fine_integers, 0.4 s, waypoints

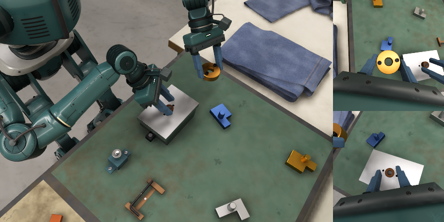R 504 58 87, 53 32 -79, 53 -85 1, 40. L 537 212 134, 57 -21 -80, -35 -94 0, 60. Base. Camera 739 -323 746, -29 46 -84, 78 62 7
50449,5797,8666,-27074,-7815,-9397,3973,53687,21240,13393,28319,-5039,9502,5960,0,0,0

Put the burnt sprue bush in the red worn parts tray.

50443,5742,7885,-27026,-7816,-9405,3973,53653,21232,13516,28305,-5051,9520,4961,0,1,0
